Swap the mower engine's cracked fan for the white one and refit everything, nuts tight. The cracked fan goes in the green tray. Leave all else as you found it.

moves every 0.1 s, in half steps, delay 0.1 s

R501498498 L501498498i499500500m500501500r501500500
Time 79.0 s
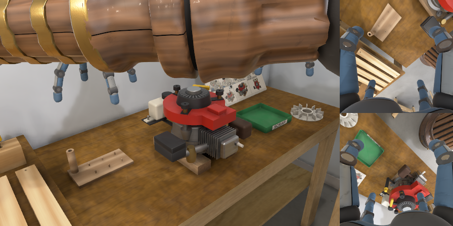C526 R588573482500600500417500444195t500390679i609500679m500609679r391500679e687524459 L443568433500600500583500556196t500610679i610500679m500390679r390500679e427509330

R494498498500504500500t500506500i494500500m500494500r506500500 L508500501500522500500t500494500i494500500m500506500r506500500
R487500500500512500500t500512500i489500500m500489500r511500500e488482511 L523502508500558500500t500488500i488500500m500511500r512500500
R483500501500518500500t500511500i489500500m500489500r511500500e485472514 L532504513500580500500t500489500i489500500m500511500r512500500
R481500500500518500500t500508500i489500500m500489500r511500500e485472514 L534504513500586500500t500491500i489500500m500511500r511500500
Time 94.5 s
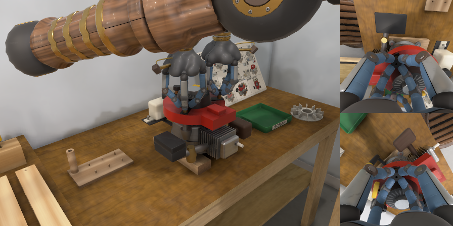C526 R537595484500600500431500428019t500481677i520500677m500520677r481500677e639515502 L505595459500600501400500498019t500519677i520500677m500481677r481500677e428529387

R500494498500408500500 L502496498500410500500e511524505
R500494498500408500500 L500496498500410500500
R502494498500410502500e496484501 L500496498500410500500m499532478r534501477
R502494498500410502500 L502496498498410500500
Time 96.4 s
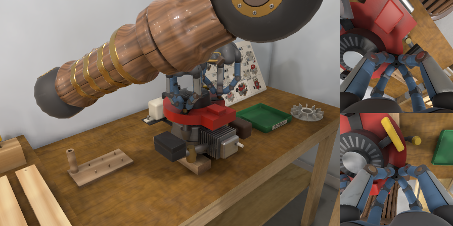C526 R537595484500600500599500483019t500481677i520500677m500520677r481500677e638505503 L505595459500600500558500419019t500520677i519500677m500481677r481501678e437552385

Rt500513493i481499489m500480489r519500489 L502492498t500487492i480501488m500519489r520501488e495486505
R502492498500506500500t500501499i498500499m500498499r502500499 L502490498500508500500t500499499i498500499m500502499r502500499e486468507
R502486498500532500500t500499500i501500500m500501500r499500500e498494500 L502486498500532500500t500501500i501500500m500499500r499500500e479448510
R500482498500558500500t500499500i501500500m500501500r499500500e498494500 L502480498500556500500t500501500i501500500m501499500r499500500e479448510
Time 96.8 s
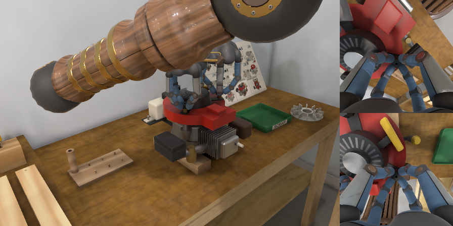C526 R537595484500600500598500478022t500479678i521500678m500521678r479500678e638505503 L505595459500600499553500415022t500521678i521500678m499480678r479502678e436549386

R500482498500572500500t500499499i501500499m500501499r499500499e498502500 L501480496500572500500t500501499i502500499m501499499r499499499e484458507
R501492496500582500500t500497499i503500499m500502499r498500499e500510500 L501492496500582500500t500502500i503500500m500497500e487468503
R500498498500588500500t500496501i504500501m500504501r496500501e498514500 L500500498500588500500t500504501i504500501m500496501r496499501e491472504
R500500498500590500500t500496501i504500501m500504501r496500501 L500500500500590500500i504500501m500495501r496499501
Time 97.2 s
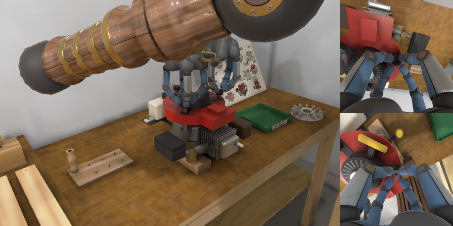C526 R537592484500600500569500428026t500477677i523500677m500523677r478501677e639505503 L505592458499600500498500400026t500523678i523500677m500478677r478501678e432539387

R500500498500590500500t500497502i503500502r496499502e498514500 L500498498500590500500t500503501i503500501m500496501r496499501
R502500498500590500500t500498501i502500501m500502501 L501498496500590500500i503500501
R502498498500590500500i502500501m500502501e498512500 L500498498500590500500e493470505
R501498496500590500500r499500500 L500498498500590500500t500501500m500499501r499500500
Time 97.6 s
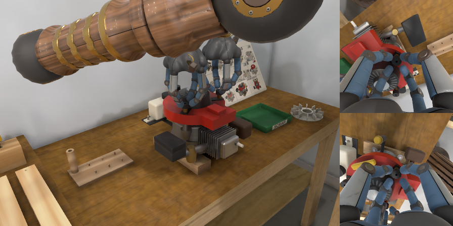C526 R537592484500600500507500400033t500473679i526500678m500526678r474500679e639508502 L505592459499600501434500425033t500526679i526500678m500474678r473500679e430533388

R500498498500590500500 L500498498500590500500
R500498498500590500500e496512499 L500498498500590500500e495474503
R500498498500590498500 L500498498500590500500
R500500498500590498500 L500498498500588500500
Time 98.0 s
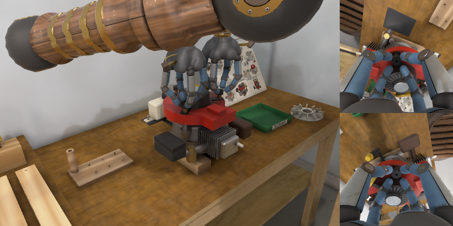C526 R537592484500600500441500419034t500473679i527500679m500527679r473500679e640511502 L505592459500600501401500485035t500527679i527500679m500473679r473500679e428527388

R500500498500590500500e498518498 L500498498500588500500e497476505
R500498498500590500500 L500498498500590500500
R500498498500590500500e500518498 L502498498500590500500
R500498498500590500500 L500498498500590500500
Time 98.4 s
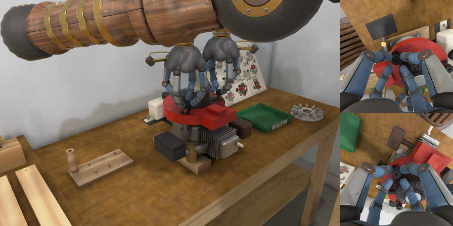C526 R537592484500600500403500476034t500473679i527500679m500527679r473500679e639514502 L505592459500600500414500551035t500527679i527500679m500473679r473500679e428522389

R502498498500590500500e500516498 L500498498500590500500
R503500497500588500500 L501498496500590500500
R500502498500588500500e498520498 L500502498500590500500e497480503
R500512498500590500500 L500512498500590500500
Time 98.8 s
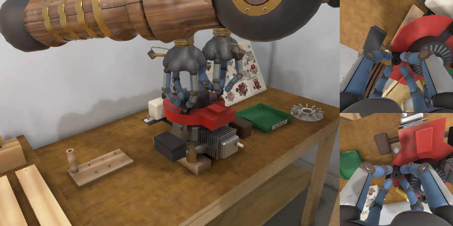C526 R537592484500600500410500544034t500473679i527500679m500527679r473500679e640518501 L505592459500600500467500594035t500527679i527500679m500473679r473500679e427517389

R500514498502572500500t500505500i495500500m500495500r505500500 L502514498500572500500t500495500i495500500m500506500r505500500
R500508498500534500500t500511500i490500500m500489500r511500500 L500506498500534500500t500490500i490500500m500511500r511500500
R500500498500490500500t500503499i496500498m500495498r505500498e496494501 L500500498500490498500t500497499i496500498m500505498r505500498
R500498498500446500500t500510494i485500491m500485491r515500491e495484503 L500498498502444498500t500490495i484500492m500517491r516500492
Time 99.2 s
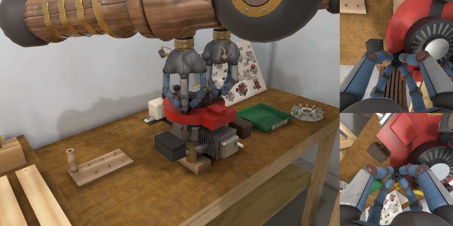C526 R537595484500600499434500575023t500479680i522500679m500522680r478500680e640523501 L505594459500600499507501600024t500521679i522500679m500478680r478500680e427515390

R500498498500418500500t500519487i473500482m500473482r526500482 L500498498502418500500t500482488i472500482m500529481r527500482
R500496498500408500500t500525484i466500477m500466476r534500476e497478503 L500498498500410500500t500475484i464500475m500536474r535500475e502516500
R500494498500408500500 L502496498500408500500t500477485i466500476m500535475r534500476
R500494498502410500500t500523485r532500478e497480503 L502496498500410500500
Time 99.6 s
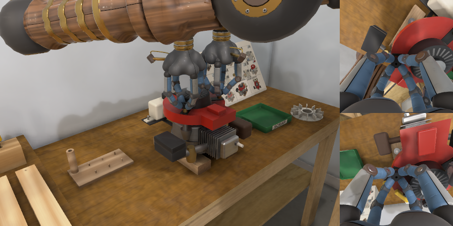C526 R537595484500600500403501523019t500480677i520500677m500520677r480500677e640519501 L505595459501600500448500585020t500519677i520500677m499480678r481500677e427519389

R500494498500410502500 L502496498500410500500r533500477
R500494498500410500500m500468478e495480503 L502496498500410500500
R500494498500410500500 L502496498500410500500m501534476
R500494498500410500500e493480503 L502496498500410500500
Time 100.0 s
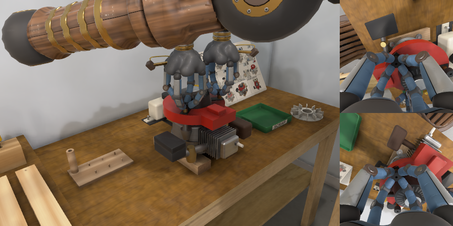C526 R537595484500600500410500456019t500480677i520500677m500520677r481500677e640515502 L505595459500600500405500532020t500519677i520500677m499480678r481500677e428524388

R500494498500410500500 L502496498500410500500
R500494498502410500500 L502496498500410500500e508522502
R500494498502410500500 L502496498500410500500
R500494498500410500500e498486502 L502496498500410500500
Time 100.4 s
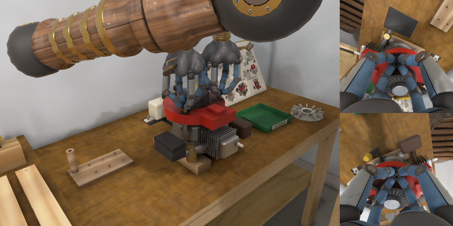C526 R537595484500600500460500409019t500480677i520500677m500520677r481500677e639511502 L505595459500600500407500464020t500519677i520500677m500480678r481500677e429530387

R500494498500410500500 L502496498500410500500
R500494498500410500500e496484501 L502496498500410500500e510528502
R502494498500410500500 L502496498500410500500
R500494498500408500500e498488502 L502496498500410500500
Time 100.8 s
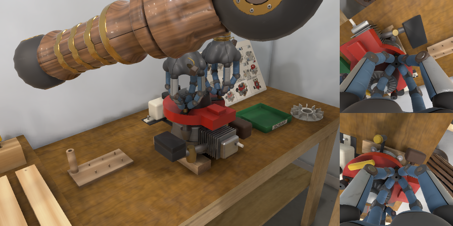C526 R537595484500600500528500404019t500481677i520500677m500520677r481500677e638508502 L505595459500600500452500412020t500519677i520500677m499480678r481500677e431536387

R500494498500408500500 L502494498500410500500
R502494498500410500500e496488501 L502496498500410500500e513532499
R502494498500410500500 L502496498500410500500
R500494498500410500500e496488501 L502494498502410500500
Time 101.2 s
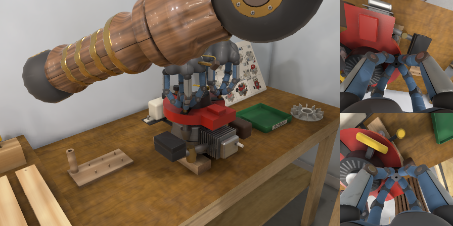C526 R537595484500600500583500445019t500481677i520500677m500520677r480500677e638505503 L505595459500600499519499402020t500519677i520500677m499480678r481500677e433544386

R500494498500428502500 L502496498502426500500
R500494498500464502500 L502496498500462500500
Ri468499478m500467477r532498478
hold
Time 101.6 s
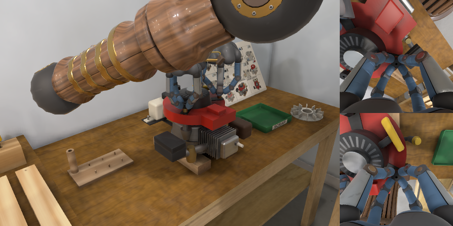C526 R537595484500600500599500484019t500481677i520500677m500520677r481500677e638504503 L505595459500600499559500419020t500519677i520500677m499480678r481500677e436550385

hold
R500492498500502500500t500513493i481500490m500481489r519499490 L502494498500504500500t500487493i480500489m501520489r520499489e493480505
R500492498500508500500t500501499i498500499m500498499r502500499 L502492498500510500500t500499499i498500499m500502499r502500499e484460507
R500486498500534500500t500499500i501500500m500501500r499500500 L502488498502534500500t500501500i501500500m500499500r499500500e479444510
R500480498500560500500t500499499i501500499m500501499r499500499 L502482498500560500500t500501500i501500500m501499500e481448510
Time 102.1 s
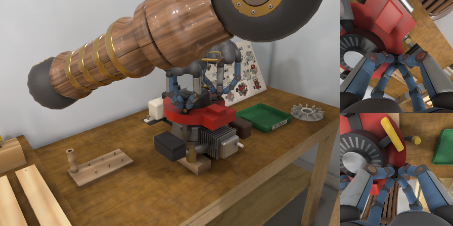C526 R537595484500600500598500481021t500480678i520500677m501521678r480500678e638503503 L505595459500600499556500417021t500520677i520499678m498480678r480501678e434546386

R502484498500574500500t500498499i501500499m499501499r499499499 L500482498500576500500t500501499i502501499m501499499r500499499e488462508
R502494498500584500500t500497500i502500500m500502500r498500500 L500492498500584500500t500502499i503500499m500498499r498499499e491470504
R500500498500588500500t500496501i504500501m500504501r496500501 L500498498500588500500t500503500i504500500m500496500r496500500e491470504
R500500498500590498500t500496502i504501502m500504502r496500502 L500500498500590500500t500504502i504500502m501495501r496500501
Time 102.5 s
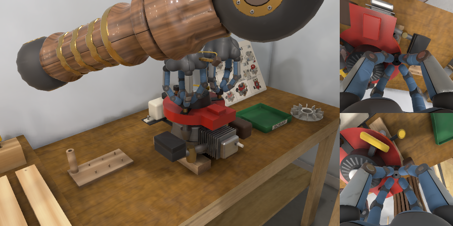C526 R537592484500600500574500433025t500477677i522499677m500522677r478500677e639503503 L505592459499600500505500400025t500522677i522500677m499478678r478500677e431536387

R501500496500590498500r496500501e494508501 L500500498500590500500r496500501
R501498496500590500500t500498501i502500501m500502501r497500501 L500498498500590500500t500503501i502501501e493472503
R500498498500590500500i502500500 L500498498500590500500
R502498498500590500500m500501500 L500496498500590500500i501500500
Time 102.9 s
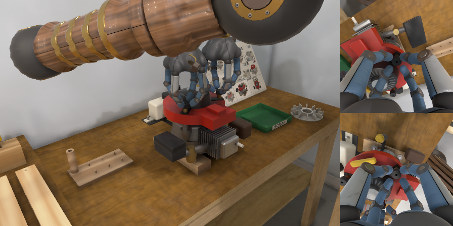C526 R537592484500600500514500401033t500474679i526500678m500526679r474500678e639505503 L505592459500600500440500420033t500526679i526500679m500474678r474500678e429530388

R502500498500590500500i501500500 L500498498500590500500e497476505
R500498498500590500500 L500498498500590500500
R500498498500590500500e496514499 L501500496500590500500
R500498498500590500500 L500498498500590500500
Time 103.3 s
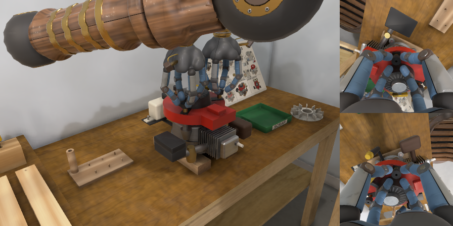C526 R537592484500600500447500415034t500473679i527500678m500527679r473500679e639509502 L505592459500600500403500478034t500527678i527500679m500473678r473500678e428525388

R500498498500590500500e496512499 L500496498500590500500e499476506
R502498498500590498500 L500498498500590500500
R502498498500590500500 L500498498500590500500
R501500496500590500500e498516500 L502498498500590500500e499480504
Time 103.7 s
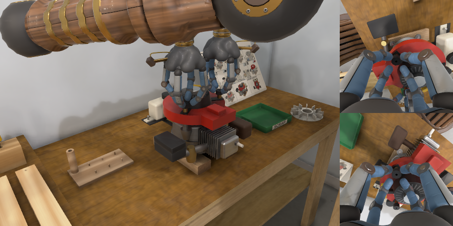C526 R537592484500600500402500478034t500473679i527500678m500527679r473500679e640513502 L505592459500600500415500553034t500527678i527500679m500473678r473500678e427519389

R500498498500590500500 L502498498500590500500
R500498498500590500500e494514499 L500498498500588500500
R500504498500590500500 L501504496500588500500e498484502
R500512498500588500500 L500512498500590500500
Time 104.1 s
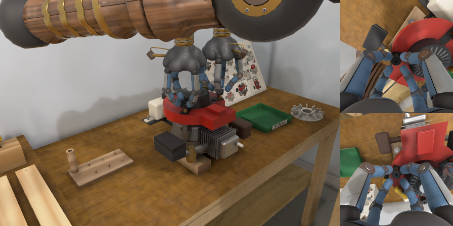C526 R537592484500600500407500538034t500473679i527500678m500527679r473500679e640514502 L505592459500600500461500592034t500527678i527500679m500473678r473500678e427516390

R500512498500568500500t500505500i495500500m500494500r505500500 L500512498500570498500t500495500i495500500m500505500r505500500
R502506498500530500500t500511500i490500500m500489500r511500500 L502506498500530498500t500490500i489500500m500510500r510500500
R500500498500484500500t500504500i497500500m500497500r503500500 L500500498502484500500t500497500i497500499m500503499r503500499
R500498498502440500500t500506496i490500495m500490494r510500494e495486503 L500498498502440500500t500492495i486500492m500514492r514500492e500508498
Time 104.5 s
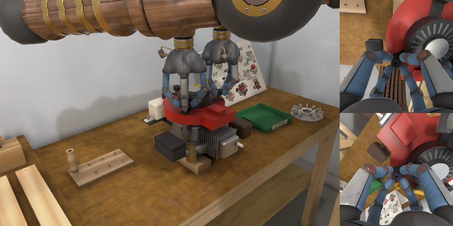C526 R537594484500600500435500576025t500478679i523500679m500523679r477500679e640519501 L505594459501600499508500600026t500522679i523500679m500477679r477500679e427514390

R500500498502416500500t500515490i478500486m500476484r523500485 L500498498500416500500t500483489i473500482m500527482r526500483
R500498498500410500500t500524484i467500477m500465475r534500476e495480503 L500498498500410500500t500477484i465499475m500535475r533500477
R500496498500410500500t500524485i467500477m500466476r533500477 L502496498500410500500t500478486i466500477m500533477r532499478
R501496496500410500500t500523485 L502494498500410500500
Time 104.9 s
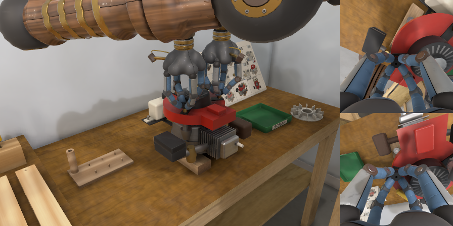C526 R537595484500600500405500531020t500480677i520500677m501520677r480500677e639515502 L505595459500600500454500589020t500519677i520500677m499480677r481501677e427517389

R501494496500410500500e496484501 L502494498500410500500m501533478r531499479e505518503
R501494496500410500500r532499478 L502494498500410500500
R501494496500408500500e498486502 L502494498500410500500
R500494498500408500500 L502494498500410500500
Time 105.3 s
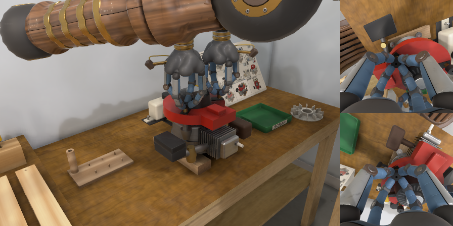C526 R537595484500600500407500462019t500480677i520499677m501519677r481501677e639512502 L505595459500600500408500539020t500519677i520500677m499480677r481501676e428522388

R502494498500410500500e491482502 L502494498500410500500
R503494497500410500500 L502494498500410500500e504522501
R502494498500410500500 L502494498500410500500
R502496498500410500500 L502496498500408500500
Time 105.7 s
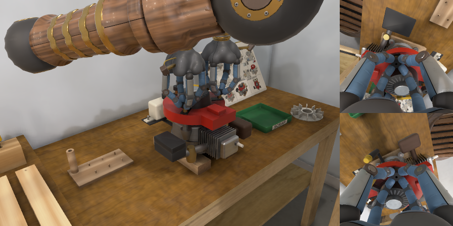C526 R537595484500600500454500411019t500480677i520499677m501519677r481501677e638508502 L505595459500600500404500470020t500519677i520500677m499480677r481501677e428528388

R502494498500410502500e498492500 L502494498500408500500
R502494498500410502500 L502494498500410500500m503532477r531498478
R502496498502410500500 L502496498500410502500
R502494498502410500500i467502477m498467477r531497478e491488502 L502494498500410500500e507532504
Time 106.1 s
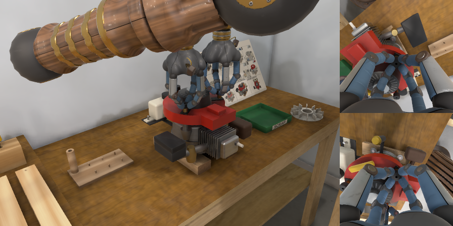C526 R537595484500600499522499402019t500480677i520499677m501520677r481501677e638506502 L505595459500600500446500416020t500520677i520500677m499480677r481501676e430533386

R502494498500410500500 L502494498500410500500
R502494498500410500500e494488501 L502494498500410500500
R500494498500410500500 L502496498500410500500
R500494498500410500500 L502494498500410500500e513528499
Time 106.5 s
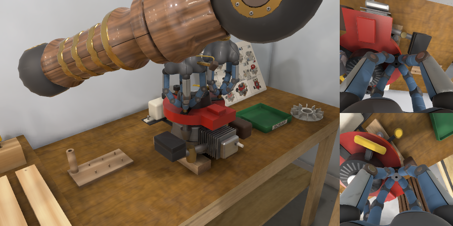C526 R537595484500600500579500439019t500480677i520500677m500520677r481500677e638503503 L505595459500600499513499401020t500520677i520500677m499480677r481501676e432541386

R502494498500430500500 L502494498500432500500
R502494498500468502500 L502496498502468500500
Li467501477m503532478r531497479
R500494498500500500500
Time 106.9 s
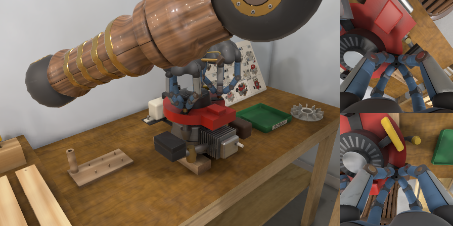C526 R537595484500600500599500484019t500480677i520500677m500520677r481500677e638502503 L505595458500600500558500419020t500519677i520500677m499480677r481501676e434546385

hold
hold
R500494498502502500500t500512493i482501490m499482490r517499490 L502494498500502500500t500489494i482501490m502517490r517498491e496484507
R500492498502508500500t500499500i499500500m500499500r501500500 L502492498500508500500t500499500i499500500m500501500r501500500e490464510
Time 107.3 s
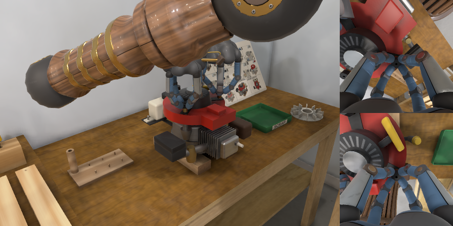C526 R537595484500600500599500484019t500480677i520500677m500520677r481500677e637502503 L505595458500600500559500419020t500519677i520500677m499480677r481501676e434546385

R500488498500532500500i501500500m500501500r499500500 L502488498500534500500t500501500i501500500m500499500r499500500e483448511
R502482498500560500500t500499500i501500500m500501500r499499500e500496500 L502484498500560500500t500501499i501500499m501499499r499500499e485450511
R502484498500576500500t500498500i501500499m500501499r499499499e500498500 L500484498500576500500t500502499i502500499m501499499r499499499e490462508
R500494498500584500500i502500499m500502499r498500499e500506500 L500492498500586500500m500498500e492468507
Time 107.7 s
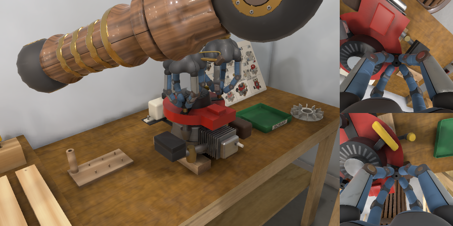C526 R537593484500600500592500460023t500479677i522500678m501522678r479500678e638501503 L505593459500600500537500407023t500521677i521500678m499479677r478502677e431537387

R500500498500588500500t500497500i503500500m499504500r496500500 L500498498500588500500t500503501i504500501m500496501r497499501e493472505
R500500498500590500500t500497501i504500501m499504501r496500501 L500500498500590500500t500503501i504500501m500496501r496499501
R500500498500590500500t500497501r496500502e500514500 L500500498500590500500t500503501r496499501
R501498496500590500500i503500501m500502501 L500498498500590500500t500503501i502500501m501498501r497500501
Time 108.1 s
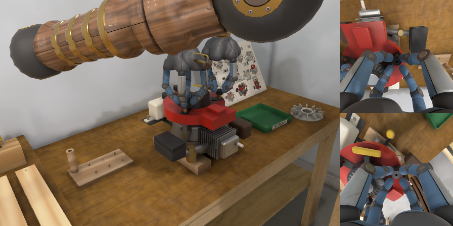C526 R537592484500600500547500412030t500475678i524500677m500525678r476500677e638503503 L505592459499600500471500404029t500524677i525500678m499475678r476500677e429531388

R501498496500590500500t500498501i502500501e498510500 L500496498500590500500e497476505
R500500498500590500500 L500498498500590500500t500501501i501500501r499500501
R500498498500590500500m500501500e498510500 L500498498500590500500e497474505
R500498498500590500500 L500498498500590500500m500499500
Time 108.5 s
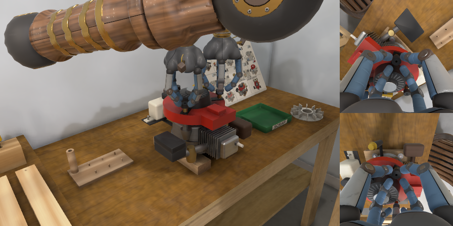C526 R537592484500600500479500402034t500473679i527500678m500526679r473500679e639505503 L505592459500600500416500446034t500527678i527500679m500473679r473500678e428525388

R502498498500590500500 L500498498500590500500
R502498498500590500500e498512500 L502498498500590500500e497478503
R500498498500588500500 L500498498500590500500
R500498498500588500500e498512500 L501498496500590500500
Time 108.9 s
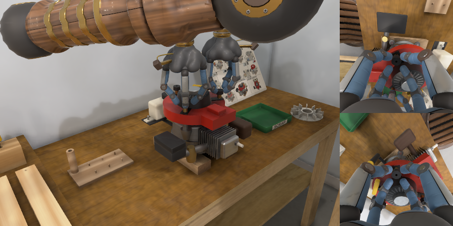C526 R537592484500600500421500439034t500473679i527500679m500527679r473500679e639507502 L505592459500600500401500512035t500527679i527500679m500473679r473500679e427520389

R500500498500590500500 L500498498500590500500
R500498498500590500500e496514499 L500498498500590500500e499482504
R500498498500590500500 L502500498500590500500
R502498498500590500500e498514500 L502498498500590500500e501486504
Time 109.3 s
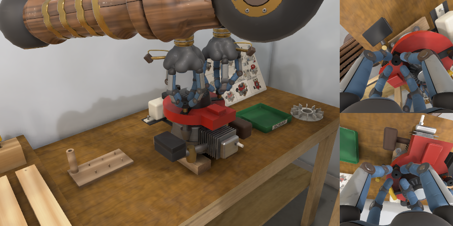C526 R537592484500600500400500503034t500473679i527500679m500527679r473500679e639510502 L505592459500600500432500573035t500527679i527500679m500473679r473500679e427515390

R503504497500590500500 L500502498500588500500
R501512496500590500500e498524498 L500510498500588498500e500490502
R500512498500568500500t500506500i495500500m500495500r505500500e498522498 L500512498500568498500t500494500i494500500m500505500r506500500
R500504500500530500500t500511500i490500500m500489500r511500500e498508500 L500504498502530500500t500489500i489500500m500511500r511500500
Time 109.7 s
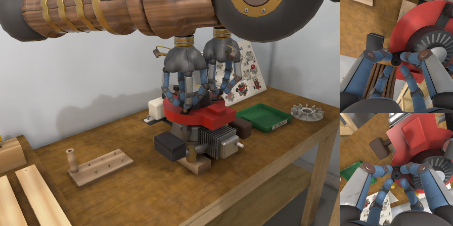C526 R537594484500600500426500567034t500473679i527500679m500527679r473500679e639514502 L505593459500600499494501600035t500527679i527500679m500473679r473500679e427512390

R500500498500484500500t500504498i495500498m500495498r505500498 L500500498502484500500t500496498i494500497m500505498r505500497
R501498496500442500500t500511493i484500491m500484491r516500491 L501498496500442500500t500489494i482500490m500517491r517500491
R500500498500416500500t500520487i473500482m500473482r528500481e498488502 L500498498500416500500t500481487i470500480m500529481r529500481
R500496498500408500500t500525484i466500476m500466476r535500475 L502496498500410500500t500475484i463500475m500535476r535500476
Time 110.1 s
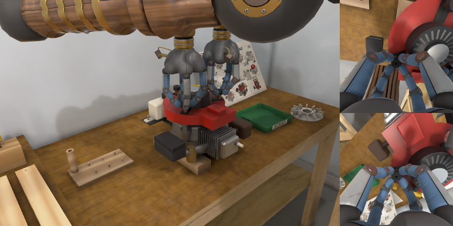C526 R537595484500600500421500562023t500479678i521500678m500521678r479500678e639514502 L505594459500600500487500599023t500521678i521500678m500479678r479500678e427513390

R500494498500410500500t500523485i467500477r534499476e495482503 L503496497500410500500e504518501
R500494498500410502500r533499477 L502496498500410500500
R501494496502410500500e498486502 L502494498500410500500i465501476m501533477r533499477
R501494496502410500500m498468478 L502494498500410500500
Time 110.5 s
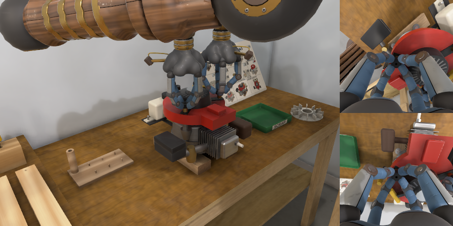C526 R537595484500600500400500496020t500480677i520499677m501520677r481501677e639511502 L505595459500600500427500568020t500519677i520500678m499480677r481501677e427518389

R501494496500410500500e493484503 L502496498500410500500e504520501
R501494496500410500500i467501478r532498478 L502494498500408500500
R501494496500408500500e496488501 L502494498500410500500
R500494498500408500500 L502496498500410500500
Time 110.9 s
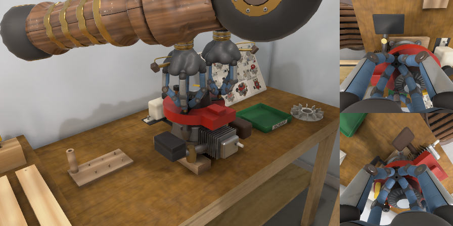C526 R537595484500600500426500433019t500481677i520499677m501520677r481501677e639508502 L505595459500600500400500504020t500519677i520500678m500480677r481501677e428522388

R500494498500410500500e496488501 L502496498500410500500
R501494496500410500500t500522486i467502477r532497477 L502494498500410500500
R502494498500410500500e496488501 L502494498500410502500e505524503
R502494498500410500500 L502496498500410500500
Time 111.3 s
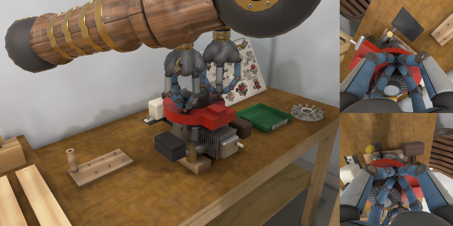C526 R537595484500600500496500400020t500480677i520499677m501520677r481501677e638504503 L505595459500600500426500433020t500519677i520500678m499480677r481501677e429529388

R502494498500410500500e496490501 L502494498500410500500e506526499
R502494498500410500500 L502494498500410500500m503533477
R502494498500410502500e496490501 L502496498500410500500
R502494498500410502500 L502494498502410500500
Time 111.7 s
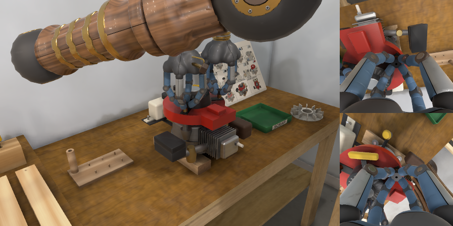C526 R537595484500600500554500416020t500481677i520500677m501520677r481501677e637503503 L505595459500600500478500402020t500519677i520500678m499480677r480501677e430534387

R502494498500410500500 L502494498500410500500e510526500
R500494498500410500500 L502494498500410500500
R500494498500432500500e494492501 L502496498500430500500e508516502
R502494498500468500500 L502494498500468500500
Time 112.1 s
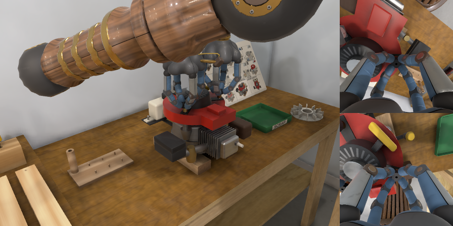C526 R537595484500600500595500470020t500481677i520500677m501520677r481501677e637501503 L505595459500600499546500411020t500519677i520500678m500480677r480501677e432541386

L502494498500492500500
hold
hold
Rt500511494i482501490m499482490r518498490 L502494498502504500500t500488493i481501489m502518490r518499490
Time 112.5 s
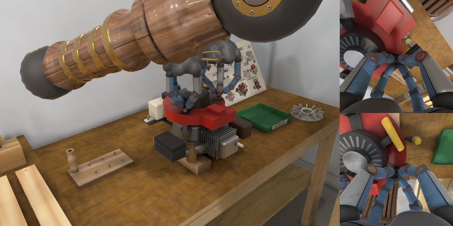C526 R537595484500600500599500484020t500481677i520500677m500520677r481501677e637500503 L505594458500600499559499419020t500519677i520500678m500480677r480501677e433542386

R502492498500508500500t500501500i499500500m500499500r501500500 L502492498502510500500t500501500i499500500m500501500r501500500e492472507
R502488498500534500500t500499500i501500500m500501500r499500500 L502488498500534500500i501500500m500499500r499500500e485448511
R500484498502560500500t500499499i501500499m500501499r499500499 L502484498500560500500t500501499i501500499m501499499r499500499e489450512
R500486498502574500500t500498499i502501499m500501499r499500499 L502486498500574500500t500501499i502500499m501499499r499499499e490464506
